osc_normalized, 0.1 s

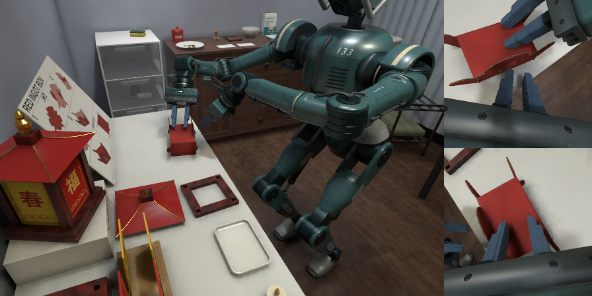R 562 -186 71, 37 51 -78, 80 -59 -1, 30. L 496 -132 85, 37 -52 -77, -83 -56 -1, 15. Base. Camera 878 605 534, -44 -71 -55, -86 51 2

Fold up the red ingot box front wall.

[-0.035, -0.050, 0.085, 0.000, -0.003, -0.054, -0.25, 0.027, 0.097, 0.086, -0.006, -0.006, 0.000, 0.09, 0.000, 0.000, 0.000]
